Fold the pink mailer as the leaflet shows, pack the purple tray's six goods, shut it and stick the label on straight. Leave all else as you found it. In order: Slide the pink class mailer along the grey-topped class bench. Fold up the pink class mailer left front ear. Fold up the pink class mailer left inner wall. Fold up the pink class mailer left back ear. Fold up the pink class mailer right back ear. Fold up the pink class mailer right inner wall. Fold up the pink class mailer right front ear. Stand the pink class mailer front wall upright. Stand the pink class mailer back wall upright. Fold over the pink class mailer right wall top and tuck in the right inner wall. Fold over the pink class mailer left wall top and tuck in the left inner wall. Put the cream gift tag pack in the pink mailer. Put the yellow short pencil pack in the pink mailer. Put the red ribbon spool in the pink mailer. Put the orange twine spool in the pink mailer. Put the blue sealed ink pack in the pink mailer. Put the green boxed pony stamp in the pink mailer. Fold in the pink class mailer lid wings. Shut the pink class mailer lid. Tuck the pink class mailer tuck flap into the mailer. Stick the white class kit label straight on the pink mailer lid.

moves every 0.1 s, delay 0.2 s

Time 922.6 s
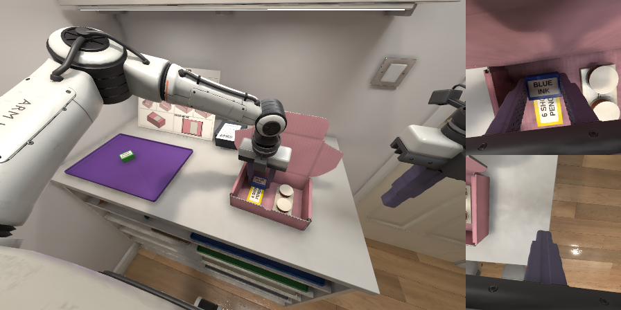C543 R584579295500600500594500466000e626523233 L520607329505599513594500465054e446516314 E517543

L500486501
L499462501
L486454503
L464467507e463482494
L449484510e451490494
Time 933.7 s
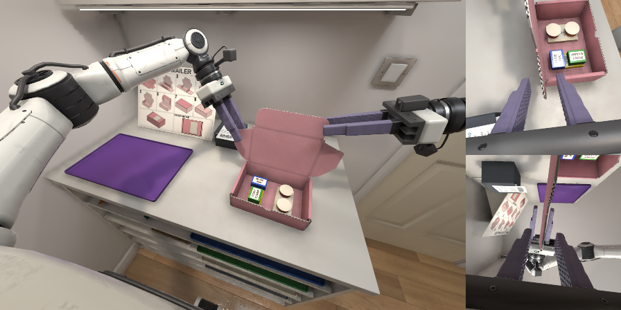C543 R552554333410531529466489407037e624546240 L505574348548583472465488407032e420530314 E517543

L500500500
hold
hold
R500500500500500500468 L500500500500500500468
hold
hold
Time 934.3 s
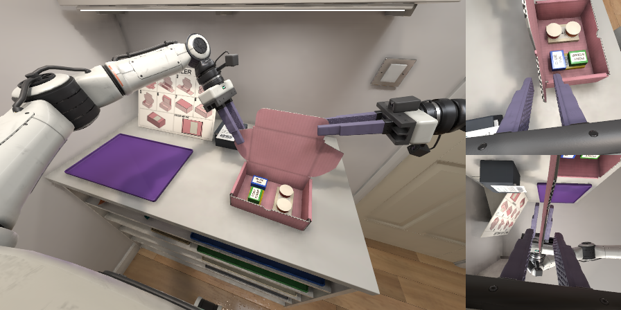C543 R551554333410531530466489407032e624546240 L506575347548583472465489407032e420531315 E517543

hold
hold
hold
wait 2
R499500498506500498500
R498502495516500494500
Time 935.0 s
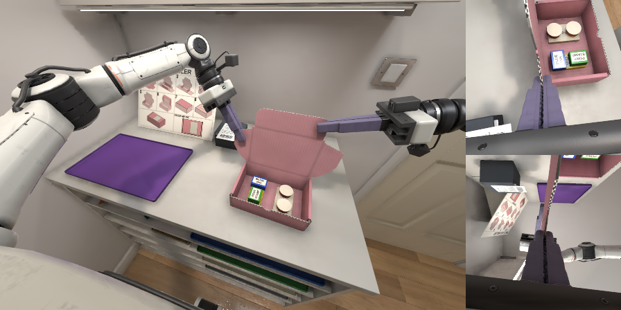C543 R551554333410531530466489407002e624546240 L506576347548583472465489407002e420531315 E517543

R497503493525500491500
R497504491530500489500
R497506491534499487500
R496508491537499486500
R497509491538500485500e504513473
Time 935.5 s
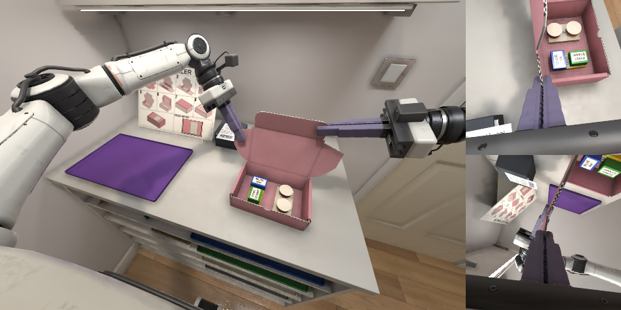C543 R550554330414530541466525409002e627549232 L506576347548583473465489407002e420531315 E517543

R497511492538500485500e502515474
R498512494538499485500e499520478
R498513495538499485500
R498513497537500485500
R499513498537500485500
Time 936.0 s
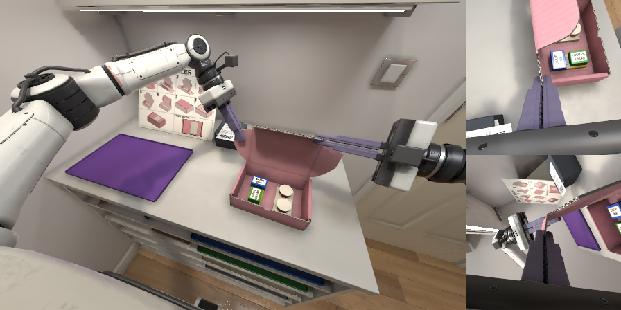C543 R548558326420515558482586452002e629557217 L506576347548583473465489407002e420531315 E517543

R499513500537500485500
R500513502538500485500
R500512503536500486500e470544502
R501511504531501488500e473534506
R500508503524501491500
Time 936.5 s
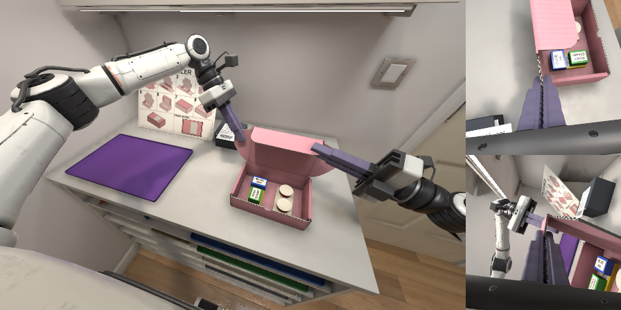C543 R548565325421492560508597523002e619581212 L506576347548583473465489407002e420531314 E517543

R500506503516501494500
R500504502509501496500
hold
R499500499494500502500
R498497497482500507500
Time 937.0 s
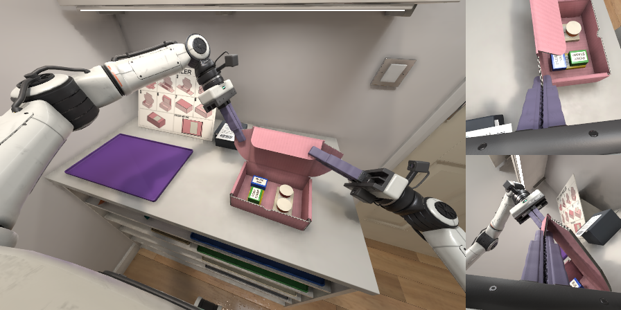C543 R549568326419481555521578559002e609593215 L506576347548583473465489407002e420531314 E517543

R498494496472500511500
R498492497466500513500e532460493
R499493498472499511500
R500498499487499505500
hold
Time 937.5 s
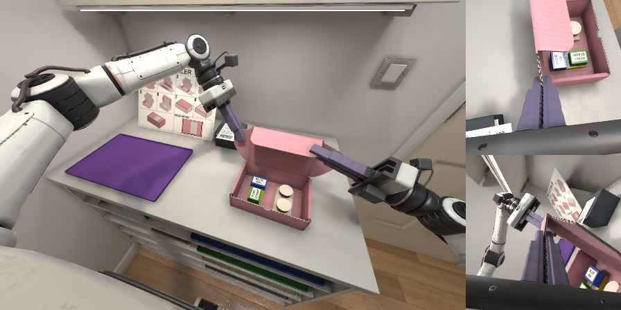C543 R548565325421489561512594532002e619581211 L506576347548583472465489407002e420531315 E517543

hold
R500501500499500500526
hold
hold
hold
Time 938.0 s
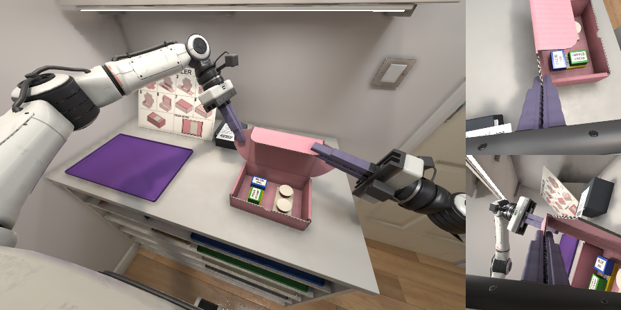C543 R548564325422495562505599514002e622577211 L506576347548583472465489407002e420531315 E517543

hold
hold
R503500498
R517499486497499501500
R530497476495498500500e505493474
